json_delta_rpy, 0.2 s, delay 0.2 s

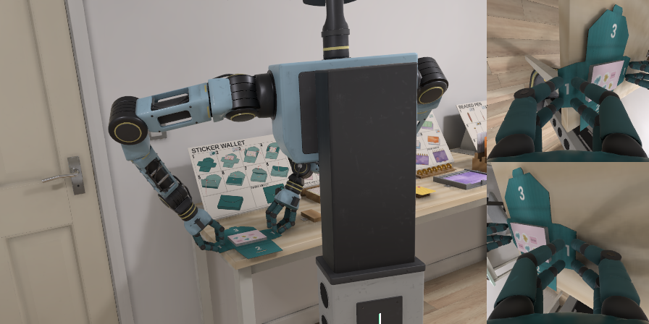R 362 116 820, -15 52 -84, 23 -81 -54, 8, tips 19 -12 131, 19 12 131, -19 12 131, -19 -12 131. L 302 323 818, 15 -52 -84, 24 -81 54, 10, tips 19 12 131, 19 -14 132, -19 -14 132, -19 12 131. Base. Camera -906 363 1350, 97 -12 -22, -14 -99 -8

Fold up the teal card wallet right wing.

{"right": {"position": {"x": 0.1, "y": 0.9, "z": -0.5}}, "left": {"position": {"x": 0.5, "y": 0.4, "z": 1.3}, "grip": 0.06, "index": {"index_x": 0.0, "index_y": 1.7, "index_z": -0.4}}}
